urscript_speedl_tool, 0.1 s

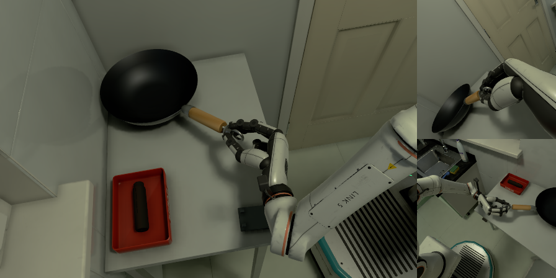R 8 681 454, -72 27 64, 66 -1 75, 6, tips 21 52 176, 34 79 178, 9 80 177, -14 61 79, -31 59 72. Base. Camera 1611, -7 84 54, 100 8 0

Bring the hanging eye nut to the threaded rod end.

speedl(in_tool([-0.003, 0.000, 0.024, -0.02, 0.00, -0.08]), a=5)
rq_move(255)
set_thumb([0.000, 0.000, 0.000])
set_index([0.000, 0.000, 0.000])
set_middle([0.000, 0.000, 0.000])
set_ring([0.000, 0.000, 0.000])
set_little([0.000, 0.000, 0.000])
set_base([0.000, 0.000, 0.00])
